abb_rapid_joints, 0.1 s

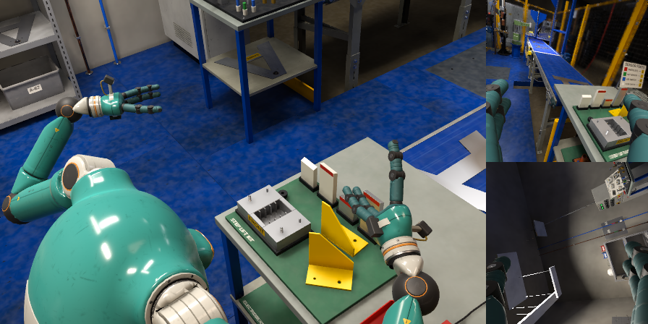R joints 18 82 19 117 -1 33 -56, 450 -239 409, 41 87 28, -23 39 -89, 126, tips 0 -75 146, 12 74 147, -12 74 147. L joints -23 39 79 137 -59 53 -106, 294 430 304, 92 -38 -6, -36 -91 19, 126, tips 0 75 145, 12 -74 147, -12 -74 147. Torso joints 441. Base. Camera -90 -722 1038, 37 67 -64, 84 -54 -8
T_ROB_R: MoveAbsJ [17.6,82.0,19.4,117.0,-1.3,32.7,-55.8], vmax, fine, tool0;
T_ROB_R: g_MoveTo 126.1;
T_ROB_R: Set_thumb [0.0,-75.0,145.5];
T_ROB_R: Set_index [11.5,73.7,146.7];
T_ROB_R: Set_middle [-11.5,73.7,146.7];
T_ROB_L: MoveAbsJ [-23.4,39.2,79.0,137.3,-59.3,52.9,-105.6], vmax, fine, tool0;
T_ROB_L: g_MoveTo 126.1;
T_ROB_L: Set_thumb [0.0,75.1,145.4];
T_ROB_L: Set_index [11.5,-74.1,146.5];
T_ROB_L: Set_middle [-11.5,-74.1,146.5];
Set_torso [440.5];
Set_base [0.0,0.0,0.0];

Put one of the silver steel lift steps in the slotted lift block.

T_ROB_R: MoveAbsJ [18.0,84.5,19.8,116.0,-14.4,39.5,-68.4], vmax, fine, tool0;
T_ROB_R: Set_thumb [0.0,-74.9,145.6];
T_ROB_R: Set_index [11.5,73.6,146.8];
T_ROB_R: Set_middle [-11.5,73.6,146.8];
